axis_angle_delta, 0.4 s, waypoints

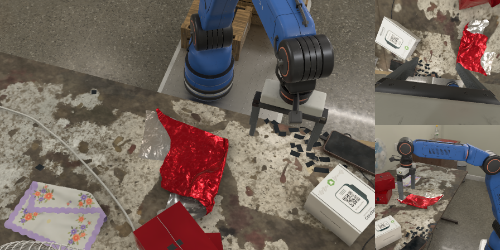R 891 268 945, 1 0 -100, 0 -100 0, 126. Camera 1545 245 1914, -53 -17 -83, -30 95 0

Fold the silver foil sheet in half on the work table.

position: -0.1 0.4 0.0; rotation: 0.92 0.33 0.19 0.4
